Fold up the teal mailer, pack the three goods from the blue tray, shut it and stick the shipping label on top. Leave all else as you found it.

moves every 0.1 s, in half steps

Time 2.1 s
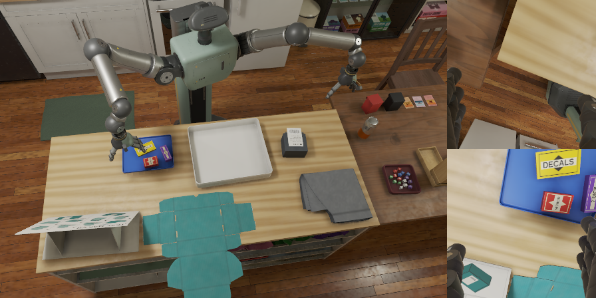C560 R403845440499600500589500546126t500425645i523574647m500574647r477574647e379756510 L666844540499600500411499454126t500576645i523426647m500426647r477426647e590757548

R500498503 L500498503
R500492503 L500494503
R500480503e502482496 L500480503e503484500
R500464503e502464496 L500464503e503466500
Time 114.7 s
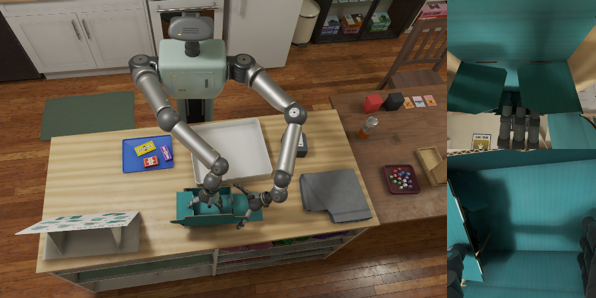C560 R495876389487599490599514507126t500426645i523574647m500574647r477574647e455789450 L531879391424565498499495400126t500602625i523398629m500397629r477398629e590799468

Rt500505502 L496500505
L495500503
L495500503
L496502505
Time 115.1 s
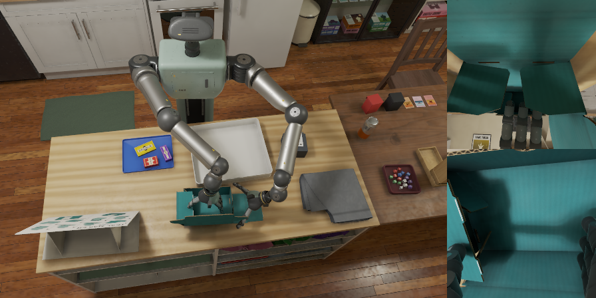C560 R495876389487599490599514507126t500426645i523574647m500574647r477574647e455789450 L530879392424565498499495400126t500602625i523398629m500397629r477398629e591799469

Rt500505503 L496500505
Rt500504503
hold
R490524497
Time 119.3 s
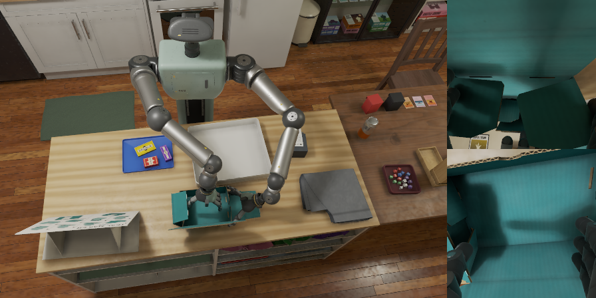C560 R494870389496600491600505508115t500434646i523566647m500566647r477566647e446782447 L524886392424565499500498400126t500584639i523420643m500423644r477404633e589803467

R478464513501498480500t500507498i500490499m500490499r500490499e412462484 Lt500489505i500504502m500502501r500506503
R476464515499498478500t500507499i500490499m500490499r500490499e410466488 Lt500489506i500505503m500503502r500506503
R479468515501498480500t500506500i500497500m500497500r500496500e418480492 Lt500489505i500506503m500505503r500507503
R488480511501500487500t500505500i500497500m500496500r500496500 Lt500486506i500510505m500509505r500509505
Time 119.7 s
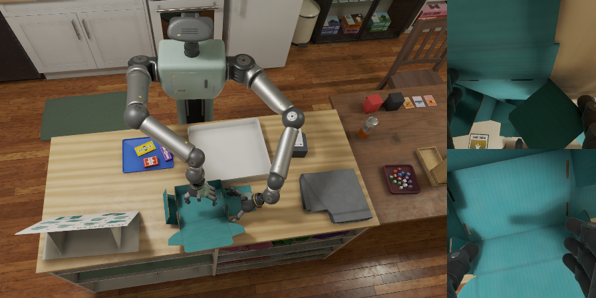C560 R489863391510599491599491509098t500441645i523557647m500557647r477556647e426775444 L523885392424565498500498400126t500573645i523425645m500426645r477412637e589803467

Rt500499501i500497501 Lt500482506i500514504m500513504r500513507
Rt500509502i500490501m500491501r500491501 Lt500484505m500511503r500511506
Rt500500499i500499500m500499500r500499500 Lt500487503i500510502m500508501r500508504
Rt500501499 Lt500489502i500509502m500505501r500506503
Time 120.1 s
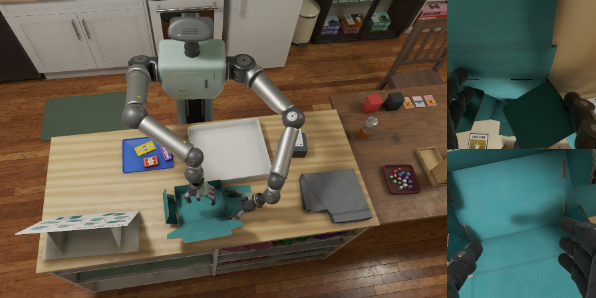C560 R490863391511599491599490509090t500444646i523552647m500552647r477552647e424775444 L524885392424565499501498400104t500560649i523433648m500439649r477423644e589803467

Rt500499498 Lt500487500i500511501m500506500r500507503
R494500502r500502500 Lt500487499i500512501m500506500r500507503
R492500503 Lt500487499i500512501m500506500r500507503
Lt500491499m500504500r500506503
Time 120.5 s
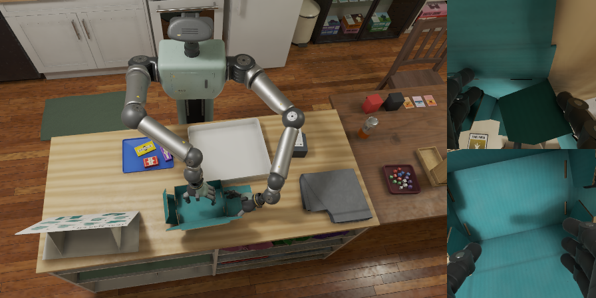C560 R489863391511599491599490509092t500444645i523554647m500554647r477554647e424775444 L524885392424565499501499400088t500551649i523440648m500446649r477431647e589803467

Lt500496498i500508500m500502499r500503502
Lt500505499i500501500m500495499r500500501
Lt500505498i500504499m500498498
Lt500505498r500499499
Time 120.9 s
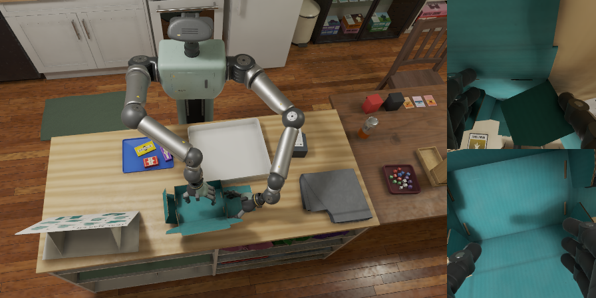C560 R489863391511599491599490509092t500444645i523554647m500554647r477554647e424775444 L524885392424565499501499400092t500554647i523442647m500445648r477432648e589803467

Lt500504498i500503500m500500499r500499499
Lt500509499i500494500m500491500
Lt500509499
Li500493500
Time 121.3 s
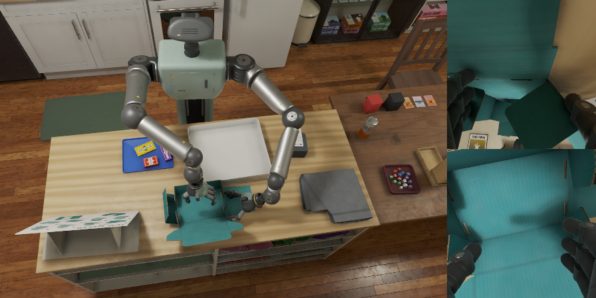C560 R489863391511599491599490509092t500444645i523554647m500554647r477554647e424775444 L524885392424565498501499400107t500562646i523440647m500437648r477431648e589803467

Lt500505499m500497499
hold
Lr500499499
Lt500502500
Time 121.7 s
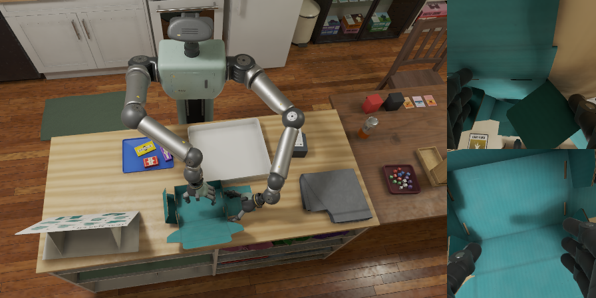C560 R489863391511599491599490509092t500444645i523554647m500554647r477554647e424775444 L524885392424565499501498400112t500565645i523438647m500435647r477431647e589803467

Rt500499500i500501500m500502500r500501500 L498500504
R495502503500498500500t500495500i500505500m500505500r500505500 L501496504
R495504506500496500500t500492500i500508500m500508500r500508500 L505490504t500501500
R495504506501496502500t500490501i500510500m500510500r500510500 L508486501
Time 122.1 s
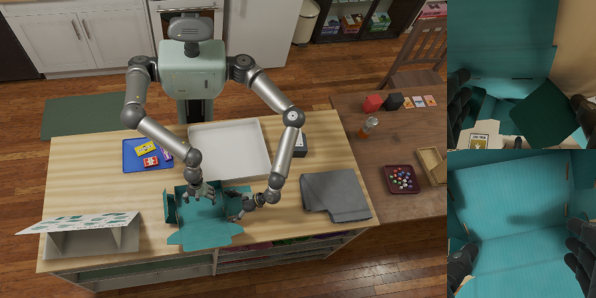C560 R489864392511599491599490511103t500439645i523560647m500560647r477560647e423775443 L525884392424565498500498400114t500566645i523436647m500435647r477430647e589802467

R495504506t500491501i500511500m500511500r500511500 L510486503t500501500i500499500m500499500r500504500
R496506505501498502500t500489500i500509500r500509500 L510486503
R495502503500498500500t500490500i500508500m500507500r500508500 L506490501
R497500502i500505500m500506500r500505500
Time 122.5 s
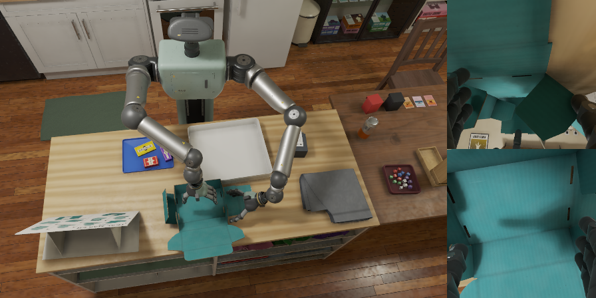C560 R488865392510599492599491512126t500426645i523573647m500571647r477573647e424775443 L527882392424565498500498400115t500567645i523435647m500434647r477434647e590801468

L497498502
R497498502 Lt500501500i500499500m500499500r500499500
R496492505499498506500 L507490503t500504500i500495500m500495500r500495500
R497486507498496511500 L517480503502498499500t500508500i500492500m500493500r500493500
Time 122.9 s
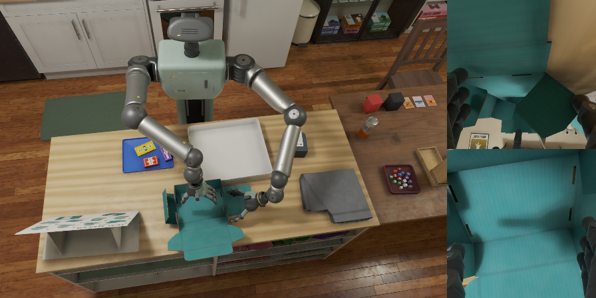C560 R488864392507599492599494513126t500424645i523574647m500574647r477574647e424775444 L528881392424565498500498400122t500570645i523431647m500431647r477431647e590801468

R497488507500496510500 L523476501t500509498i500490498m500490498r500490498
R495496506 L524478503500496500500t500511496i500490496m500490496r500490496
R493504505501498502500 L524480503500496500500t500511494i500490494m500489494r500489494
R492506503501496502500 L523480501500496500500t500512493i500489493m500489493r500489493
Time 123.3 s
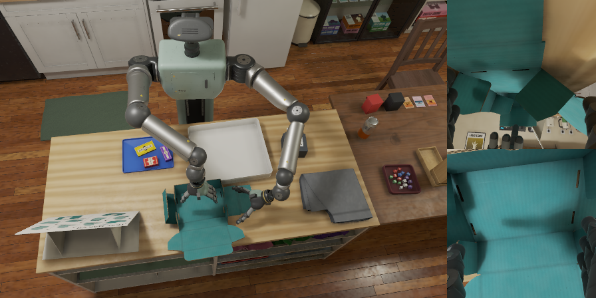C560 R487864393504600493599497515126t500424645i523574647m500574647r477574647e427774444 L534877392424565496503498400126t500582641i523419643m500419642r477419642e593798471

R493504505 L523480501t500512492i500488492m500489492r500488492
R495504506500498500500 L526480501499498498500t500513491i500488492m500488492r500488492
R495504506500496500500 L526480501499496498500t500513490i500487492m500487492r500487492
R495504506501496502500 L524480503t500512489i500488492m500488492r500488492
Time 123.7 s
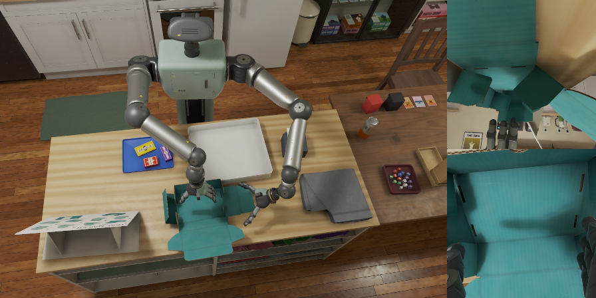C560 R486865394503600493598498518126t500424645i523574647m500574647r477574647e427774444 L539873392425565494506498400126t500596631i523404633m500404633r477404633e595796473

R495504506 L524480503500496500500m500492495
R496506505500498503500 L526480501
R495504503 L516486501499498498500
R497500502500498500500
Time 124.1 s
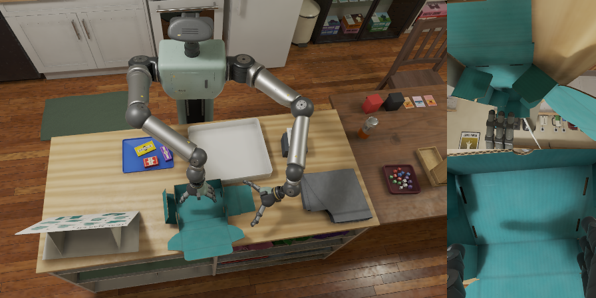C560 R486866394502600493598500519126t500424645i523574647m500574647r477574647e428774444 L544870392425566493508497400126t500602625i523399629m500398629r477399630e597794475

hold
R497498502 L497498502
hold
hold
L498496504
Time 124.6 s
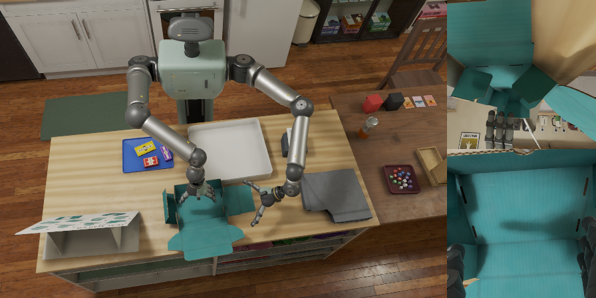C560 R486866394502600493598499520126t500424645i523574647m500574647r477574647e427774444 L544870392425566493508497400126t500602625i523399629m500398629r477399630e597794475

L496494505
R500496503 L496494505
hold
L498496504
hold
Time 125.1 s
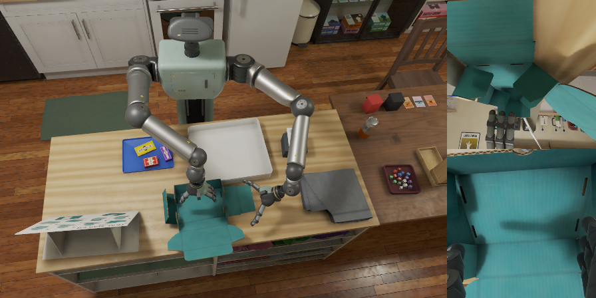C560 R486866394502600493598499520126t500424645i523574647m500574647r477574647e428774444 L544869392425566493508497400126t500602625i523399629m500398629r477399630e597793476

hold
Lt500499501i500500501m500501501r500499500
Lt500493507i500507506m500508506r500506505
Lt500484514i500518512m500518512r500517512
Lt500477517i500524515m500522514r500523515
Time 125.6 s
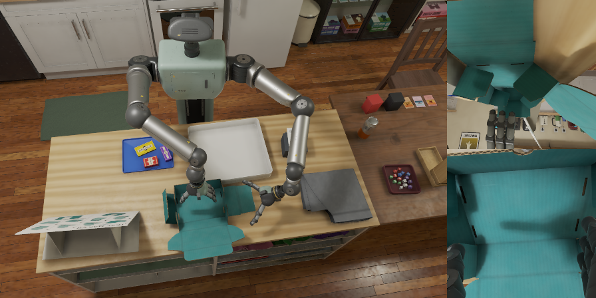C560 R486866394502600493598499520126t500424645i523574647m500574647r477574647e428774444 L544869392425566493508497400126t500597630i523405635m500406635r477405635e598793476

Lt500479515i500521512m500520512r500521512
Lm500513507
Li500506503
Lt500496502
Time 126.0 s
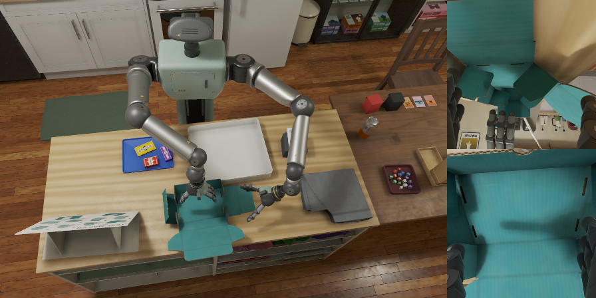C560 R486866394502600493598499520126t500424645i523574647m500574647r477574647e428774444 L544869392425566493508497400126t500578644i523425646m500425646r477425646e598793476

hold
R497484502t500504500i500496500m500496500r500496500
R497456502t500507500i500493500m500493500r500493500
R492442499497500500500t500510500i500491500m500490500r500491500
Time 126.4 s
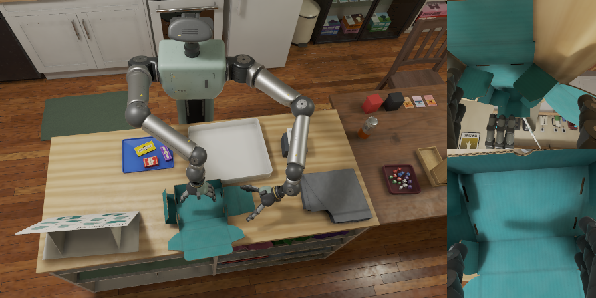C560 R486862394502600493598499520124t500428646i523570647m500570647r477570647e428772445 L544869392425566493508497400126t500576645i523425647m500426646r477426646e598793476

R479446491494502499500t500510499i500490499m500490499r500490499
R465464478489504498500t500509499i500490499m500490499r500490499 L488494504503492498500
R452486468484504499500t500507500i500490500m500490500r500490500 L471490504510476493500
R447500464483504497500t500506500i500490500m500490500r500490500 L459486505516464488500
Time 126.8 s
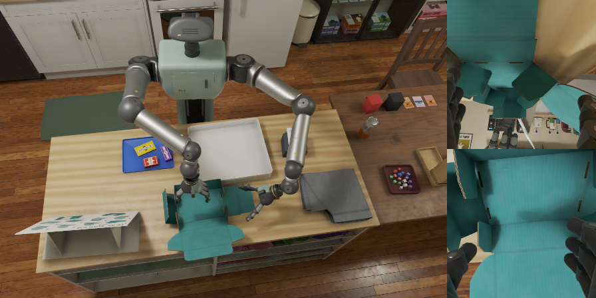C560 R480854389503599486598500518101t500439645i523557647m500557646r477557647e421768446 L541869392427568489516501401126t500576645i523425647m500426646r477426646e599793477

R447504464482504496500t500506499i500489500m500489500r500489500 L456484507516462488500
R447504464482504498500t500507499i500489500m500489500r500489500e457500501 L456482507516462488500
R446504462482504498500t500508499i500489500m500488500r500489500e458500503 L457482506516462488500
R448502461480504497500t500509500i500488500m500488500r500488500 L457484506516462488500
